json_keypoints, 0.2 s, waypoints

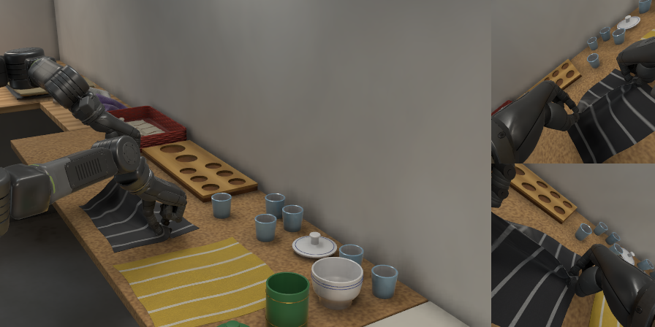R 351 -444 17, 4 10 -99, 98 -21 2, 0, tips 15 34 124, 17 47 124, 6 45 63, -10 43 56, -22 42 51. L 380 -283 93, -4 -10 -99, -93 37 0, 0, tips 12 -39 124, 18 -51 124, 6 -45 63, -10 -43 56, -22 -42 51. Base. Camera -380 -1375 602, 68 65 -35, 69 -72 0
{"right": {"points": [345.9, -456.0, 136.3, 341.0, -442.1, 16.8, 360.6, -446.2, 17.2], "thumb": [14.6, 34.3, 123.8], "index": [17.4, 47.3, 124.4], "middle": [6.2, 44.8, 62.8], "ring": [-9.9, 42.9, 55.6], "little": [-21.7, 41.6, 50.8]}, "left": {"points": [385.3, -271.7, 212.3, 371.2, -279.5, 93.0, 389.8, -286.9, 92.9], "thumb": [12.4, -38.7, 123.6], "index": [17.6, -51.0, 124.4], "middle": [6.2, -44.7, 62.7], "ring": [-10.0, -43.0, 56.0], "little": [-21.9, -41.7, 50.9]}, "base": [0.0, 0.0, 0.000]}

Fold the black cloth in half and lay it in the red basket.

{"right": {"points": [343.0, -458.5, 154.0, 337.2, -443.9, 34.6, 356.8, -448.1, 34.8], "thumb": [16.7, 49.5, 118.8], "index": [20.3, 31.5, 117.1], "middle": [6.2, 44.5, 62.9], "ring": [-10.0, 42.5, 55.9], "little": [-21.2, 41.2, 51.3]}, "left": {"points": [385.1, -272.2, 213.2, 370.9, -280.0, 93.9, 389.5, -287.4, 93.8], "thumb": [17.0, -55.0, 117.5], "index": [19.5, -37.0, 117.9], "middle": [6.2, -44.4, 63.4], "ring": [-10.3, -42.5, 56.3], "little": [-21.4, -41.6, 51.1]}}
